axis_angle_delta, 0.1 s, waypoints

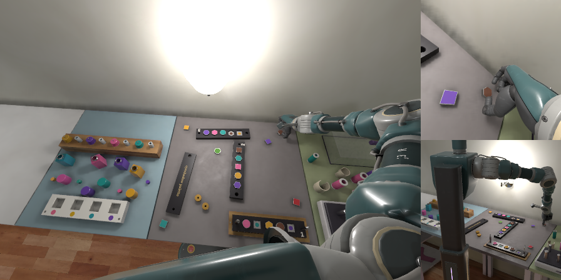R 554 -457 23, 0 0 -100, 99 -12 0, 21, tips 16 22 106, 17 72 108, 6 43 74, -10 41 66, -21 39 60. Base. Camera 122 -18 752, 52 -9 -85, -17 -99 0

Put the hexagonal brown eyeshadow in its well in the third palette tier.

position: -0.1 -0.1 -0.2; rotation: -0.78 -0.28 -0.56 0.3; gripper: 2.2; thumb: 0.1 0.0 0.0; index: 0.0 -0.1 0.0; middle: 0.0 0.0 0.0; ring: 0.0 0.0 0.0; little: 0.0 0.0 -0.1
base: -0.1 0.0 0.0
